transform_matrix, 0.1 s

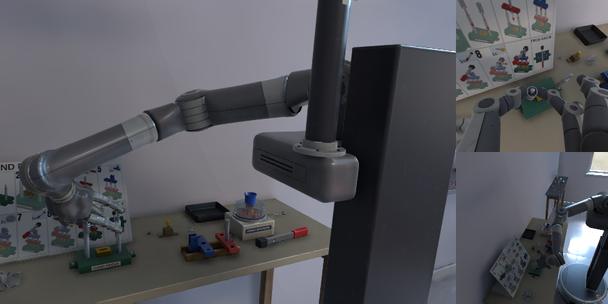R 488 504 142, 64 -31 -70, -39 -92 6, 14, tips 0 -20 175, 30 95 176, 0 17 177, -30 98 175. Base. Camera -539 572 558, 88 -44 -20, -43 -90 5
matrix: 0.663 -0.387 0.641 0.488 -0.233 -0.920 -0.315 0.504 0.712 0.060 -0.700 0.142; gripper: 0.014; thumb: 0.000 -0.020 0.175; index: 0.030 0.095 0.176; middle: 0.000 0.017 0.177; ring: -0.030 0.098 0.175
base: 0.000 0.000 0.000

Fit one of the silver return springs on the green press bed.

matrix: 0.663 -0.384 0.643 0.488 -0.232 -0.922 -0.311 0.504 0.712 0.057 -0.700 0.108; gripper: 0.000; thumb: 0.000 0.003 0.165; index: 0.030 0.094 0.176; middle: 0.000 -0.016 0.160; ring: -0.030 0.098 0.176
